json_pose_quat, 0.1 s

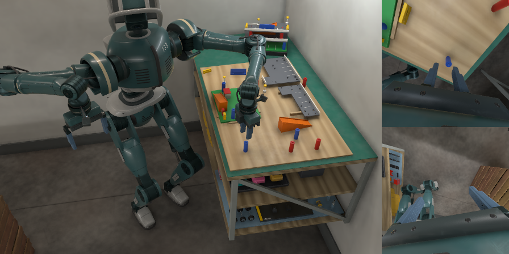R 287 -385 257, 0 0 -100, 0 -100 0, 110. L 506 158 101, -1 1 -100, 97 -24 -1, 34. Base. Camera 1222 -647 1071, -60 45 -66, 63 78 -4
{"right": {"position": [0.287, -0.385, 0.257], "rotation": [0.000, -1.000, 0.000, 0.000], "gripper": 0.110}, "left": {"position": [0.506, 0.158, 0.101], "rotation": [0.005, -0.788, -0.616, 0.000], "gripper": 0.034}, "base": [0.000, 0.000, 0.000]}

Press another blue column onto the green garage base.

{"left": {"position": [0.518, 0.162, 0.090], "rotation": [0.004, -0.798, -0.603, -0.005]}}
